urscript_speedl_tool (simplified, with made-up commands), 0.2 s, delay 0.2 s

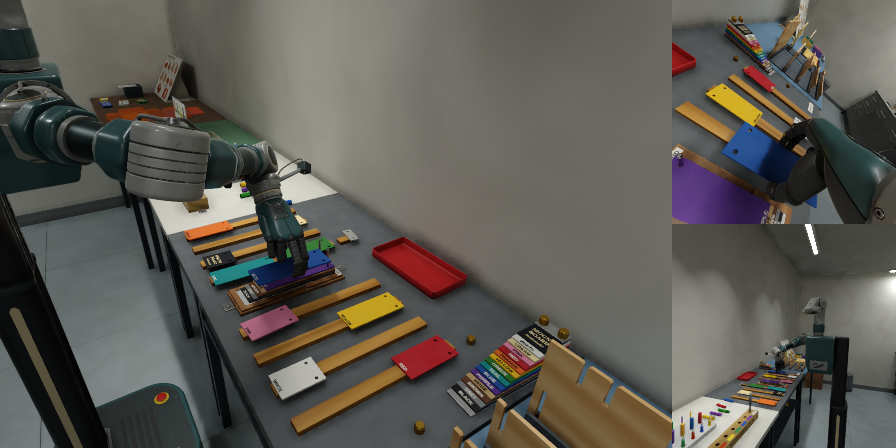R -94 485 726, 1 100 -1, 52 -2 -85, 56, tips 15 11 125, 23 81 125, 7 83 125, -10 40 64, -21 39 58. Base. Camera 598, 0 47 88, 100 0 0

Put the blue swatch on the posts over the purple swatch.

speedl(in_tool([0.037, -0.086, 0.028, 0.00, 0.00, 0.00]), a=5)
rq_move(112)
set_thumb([0.000, 0.000, 0.000])
set_index([0.000, 0.000, 0.000])
set_middle([0.000, 0.000, 0.000])
set_ring([0.000, 0.000, 0.000])
set_little([0.000, 0.000, 0.000])
set_base([0.000, 0.000, 0.00])
